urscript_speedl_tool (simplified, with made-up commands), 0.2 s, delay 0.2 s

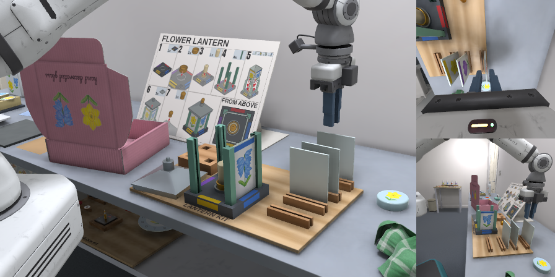R 236 332 953, 0 100 0, 61 0 79, 17. Base. Camera 488, -2 35 94, 100 6 0

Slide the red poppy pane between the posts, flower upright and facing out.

speedl(in_tool([0.001, 0.000, 0.003, 0.00, 0.00, 0.00]), a=5)
rq_move(217)
set_base([0.000, 0.000, 0.00])
